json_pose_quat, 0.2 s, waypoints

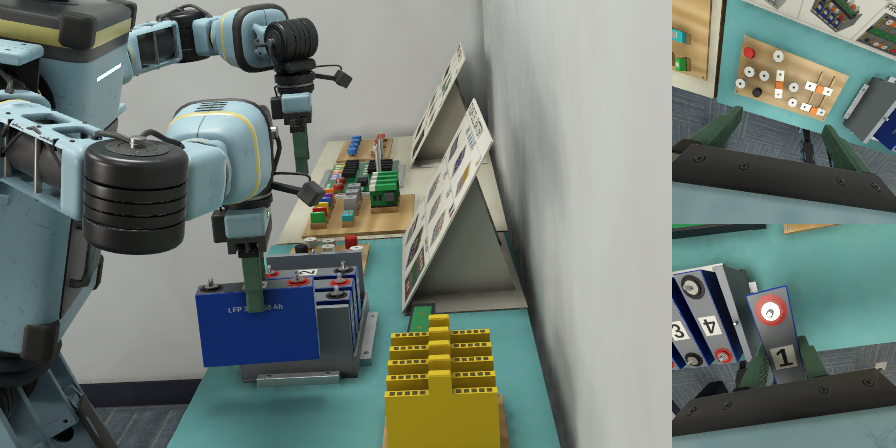R 320 -206 145, -1 0 -100, -2 -100 0, 39. L 375 333 205, 0 1 -100, 0 -100 -1, 110. Base. Camera 440 -1474 572, -1 97 -26, 100 -1 -9
{"right": {"position": [0.320, -0.206, 0.145], "rotation": [0.000, 1.000, -0.010, -0.005], "gripper": 0.039}, "left": {"position": [0.375, 0.333, 0.205], "rotation": [0.003, -1.000, 0.001, 0.001], "gripper": 0.110}, "base": [0.000, 0.000, 0.000]}

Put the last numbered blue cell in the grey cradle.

{"right": {"position": [0.323, -0.193, 0.200], "rotation": [0.002, 1.000, -0.015, 0.001], "gripper": 0.029}}
